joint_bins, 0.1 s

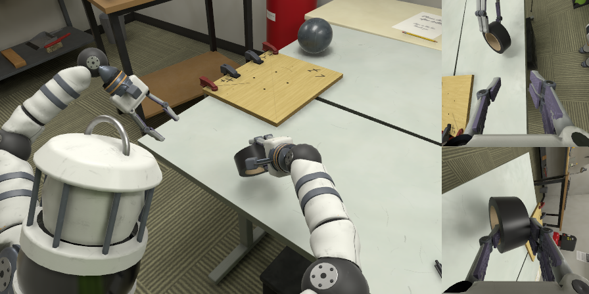R joints 142 9 70 61 -39 -34 64, 621 116 882, 36 75 -55, 32 46 83, 50. L joints -13 114 -111 78 128 85 -80, 495 335 946, 35 -50 -79, -91 0 -41, 56. Torso joints 295. Camera 69 -331 1501, 52 56 -64, 68 -73 -8

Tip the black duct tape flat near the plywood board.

121 123 136 122 130 126 114 86 121 131 129 124 129 126 111 118 128
